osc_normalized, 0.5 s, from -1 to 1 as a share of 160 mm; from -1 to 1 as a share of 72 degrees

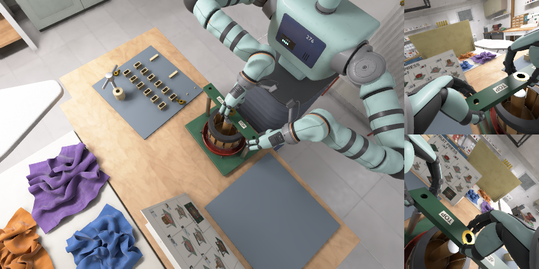R 448 39 224, 3 6 -100, 100 -7 3, 29, tips 12 17 104, 21 59 105, 4 59 105. L 454 161 222, -3 -47 -88, -100 6 0, 33, tips 12 -16 105, 20 -61 106, 5 -61 106. Base. Camera 800 266 952, -28 -28 -92, -77 64 4

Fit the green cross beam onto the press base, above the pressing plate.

[0.001, 0.001, -0.043, 0.000, 0.000, 0.000, 0.67, 0.000, 0.000, 0.000, 0.000, 0.000, 0.000, 0.000, 0.000, 0.000, 0.002, -0.004, -0.044, 0.000, 0.000, 0.000, 0.56, 0.007, -0.018, -0.001, 0.000, 0.000, 0.000, 0.000, 0.006, 0.000, 0.000, 0.000, 0.000]
